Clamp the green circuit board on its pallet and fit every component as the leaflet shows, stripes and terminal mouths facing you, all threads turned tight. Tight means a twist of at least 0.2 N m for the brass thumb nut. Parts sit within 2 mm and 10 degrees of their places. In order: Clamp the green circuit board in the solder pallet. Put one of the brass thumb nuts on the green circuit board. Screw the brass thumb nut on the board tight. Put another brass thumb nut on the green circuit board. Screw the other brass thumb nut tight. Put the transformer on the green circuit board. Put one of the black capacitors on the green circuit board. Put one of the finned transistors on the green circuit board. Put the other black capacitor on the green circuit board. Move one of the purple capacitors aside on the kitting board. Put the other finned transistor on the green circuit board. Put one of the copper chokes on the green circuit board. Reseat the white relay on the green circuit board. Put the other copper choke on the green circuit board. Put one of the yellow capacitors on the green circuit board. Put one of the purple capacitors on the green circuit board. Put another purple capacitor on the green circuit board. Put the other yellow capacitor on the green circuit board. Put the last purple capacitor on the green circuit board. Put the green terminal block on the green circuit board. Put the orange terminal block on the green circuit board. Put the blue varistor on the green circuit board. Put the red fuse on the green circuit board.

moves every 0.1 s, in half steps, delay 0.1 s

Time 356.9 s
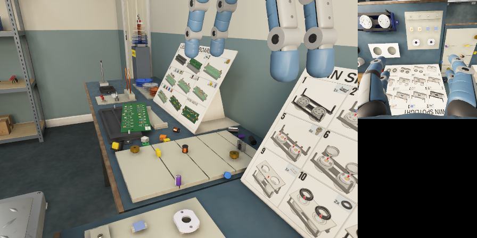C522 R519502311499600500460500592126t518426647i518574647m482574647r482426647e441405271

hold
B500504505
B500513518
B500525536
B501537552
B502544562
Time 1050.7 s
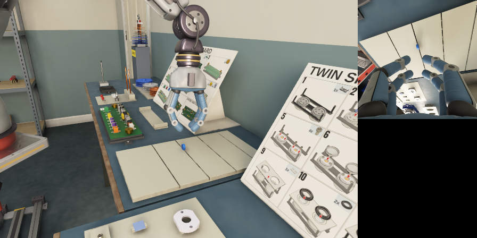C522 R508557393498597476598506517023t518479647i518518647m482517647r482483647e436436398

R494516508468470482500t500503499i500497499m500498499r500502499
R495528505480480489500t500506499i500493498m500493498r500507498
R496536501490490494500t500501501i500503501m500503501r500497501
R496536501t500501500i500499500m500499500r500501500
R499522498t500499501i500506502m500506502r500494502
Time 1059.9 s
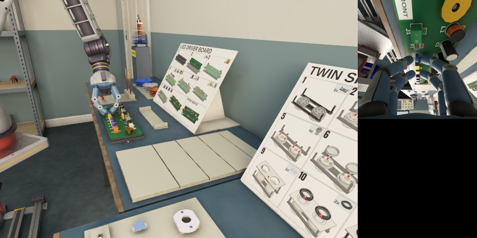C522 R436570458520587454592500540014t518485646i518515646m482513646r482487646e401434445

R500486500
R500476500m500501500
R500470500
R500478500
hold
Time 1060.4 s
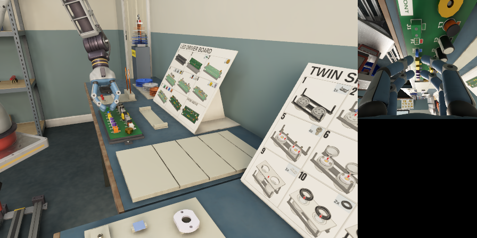C522 R436565458520587454592500540014t518485646i518516647m482515646r482486647e399431441

hold
hold
R513480494t500503500i500496499m500498500r500503500
R529462484501500498500t500504500i500494499m500496500r500505500
R559468467503502497500t500504500i500495500r500505500
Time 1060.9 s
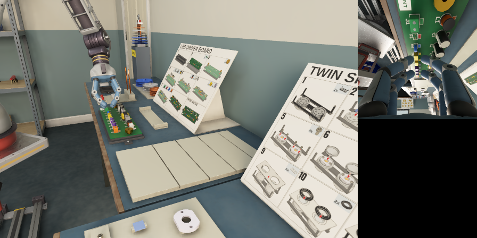C522 R439560457521587455592499540009t518488646i518513646m482513646r482488647e399429437

R588488452505502495500t500504500i500496500m500496500r500505500
R608498442505502495500t500504500i500496500m500496500r500505500
R612498439506502492500t500504500i500495500m500496500r500505500
R615500438507502490500t500504500i500495500m500496500r500504500
R615500438509502489500t500503500m500496500
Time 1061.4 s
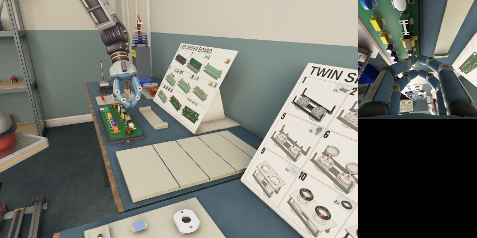C522 R466559443524588459592492538000t518493647i518507647m482508647r482494647e410429428

R615500438509502489500t500503499i500495498m500496499r500505498
R615500438509502487500t500504498i500493497m500494498r500507497
R614500439509502487500
R614500439511502487500t500504498r500507497
R615500436511504487500
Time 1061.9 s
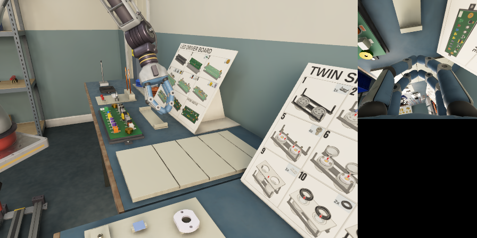C522 R494559428531589465592482534000t518494647i518506647m482507647r482495647e420431420

R615502436511504488500
R614502439511502488500
R614500439511502487500i500495497r500506497
R615500438509504487500
R615500438509504487500t500503498
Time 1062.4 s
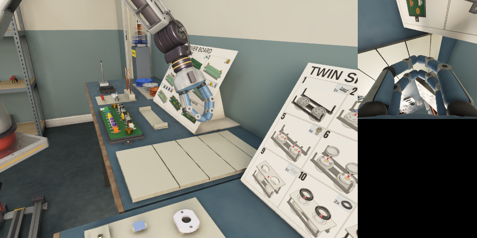C522 R527559411539588474591468528000t518494646i518506646m482507647r482495647e437439408

R614502441509502489500i500495498m500495497
R614500439509502489500
R616502440509502489500t500503499m500496498r500505498
R614500441507502490500
R607500445508502491500
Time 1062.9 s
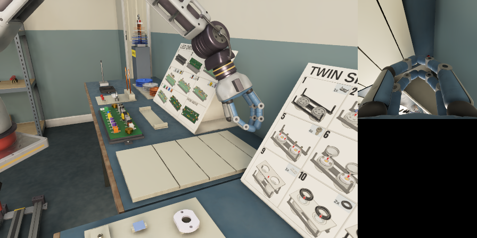C522 R555560397546587480588459523000t518494646i518506646m482508646r482495647e449448401

R597502447506502492500
R581510456504502493500
R565518467503500495500
R540526480m500496498
R520534490t500502499
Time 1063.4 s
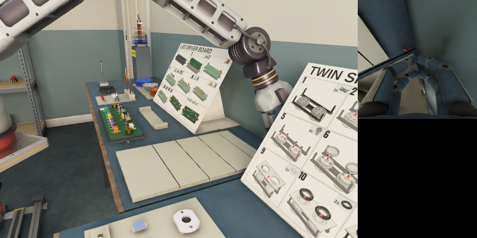C522 R578563385549585483587454520000t518494646i518506646m482508646r482495647e463466393

R506522498i500496498r500504498
hold
hold
R500500500
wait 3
R499512502
